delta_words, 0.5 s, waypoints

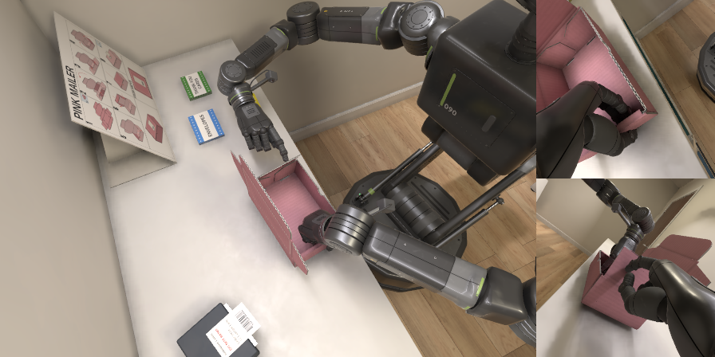R -24 705 481, 25 81 -53, 35 -59 -73, 0, tips 33 78 95, 30 113 118, 6 40 64, -10 38 59, -22 38 55. L 103 762 261, 12 97 -23, 48 -26 -84, 5, tips 16 -35 124, 23 -55 124, 5 -55 123, -10 -43 55, -22 -42 51. Base. Camera 781, -4 86 50, 100 5 0

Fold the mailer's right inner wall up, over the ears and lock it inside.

R right 5 down 1 near 11 ccw 1t500499501i499498502m500500500r500500501l500500501 L down 2 tipaway 0 close 5t503471487i498509496m500508496r500501501l501501500 B500500500
